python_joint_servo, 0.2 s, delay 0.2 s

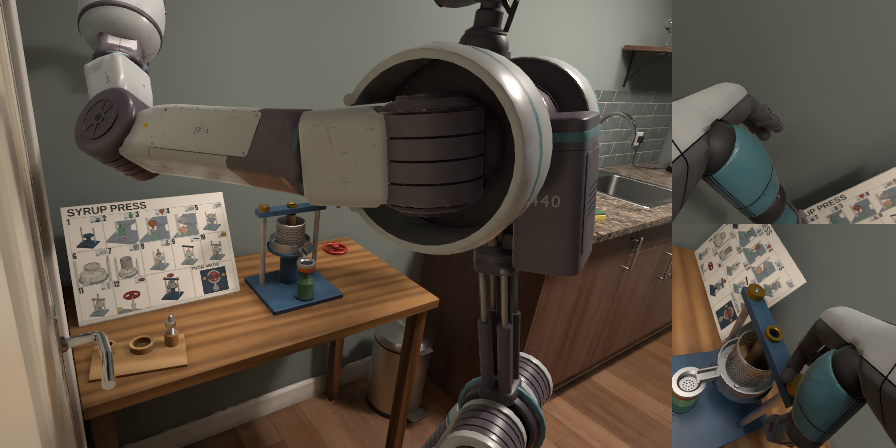R joints 43 78 -40 126 63 -55 24, 551 -331 280, 1 0 -100, 91 41 1, 27, tips 21 23 153, 23 87 154, 9 54 93. L joints 92 12 -34 73 43 -100 15, 861 48 619, 0 0 -100, -94 33 0, 119, tips 21 14 152, 30 -130 154, 6 -130 154. Torso joints 547. Base. Camera -183 685 705, 52 -77 -37, -80 -59 8
right.servo_j([0.755, 1.370, -0.697, 2.206, 1.102, -0.952, 0.413])
right.gripper.move(0.027)
right.move_thumb(0.021, 0.023, 0.153)
right.move_index(0.023, 0.087, 0.154)
right.move_middle(0.009, 0.054, 0.093)
left.servo_j([1.597, 0.217, -0.597, 1.270, 0.747, -1.741, 0.259])
left.gripper.move(0.119)
left.move_thumb(0.021, 0.014, 0.152)
left.move_index(0.030, -0.130, 0.154)
left.move_middle(0.006, -0.130, 0.154)
torso.move(0.547)
base.move(0.000, 0.000, 0.000)

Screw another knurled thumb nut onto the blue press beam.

right.servo_j([0.775, 1.344, -0.693, 2.154, 1.126, -0.966, 0.363])
right.gripper.move(0.032)
right.move_thumb(0.021, 0.022, 0.153)
right.move_index(0.020, 0.097, 0.155)
right.move_middle(0.009, 0.054, 0.092)
left.servo_j([1.596, 0.218, -0.595, 1.273, 0.748, -1.742, 0.259])
left.move_thumb(0.021, 0.013, 0.152)
